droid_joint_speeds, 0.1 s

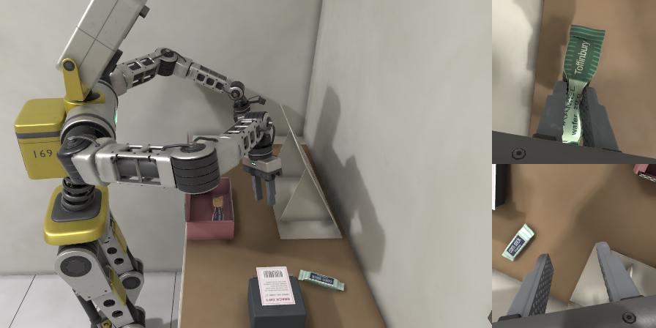R joints 107 41 -105 97 89 -93 32, 487 -234 182, 11 -25 -96, -36 89 -27, 44. L joints 98 44 -121 67 -75 49 5, 608 331 68, 33 -9 -94, -25 -97 0, 16. Torso joints 466. Base. Camera 194 -1031 808, 24 82 -52, 97 -25 6

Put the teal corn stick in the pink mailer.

[-0.22, 0.34, 0.00, -0.36, -0.35, 0.40, 0.65, 0.60, 0.00, 0.00, 0.00, 0.01, 0.00, 0.00, 0.00, 0.85, 0.002, 0.000, 0.000, 0.00]
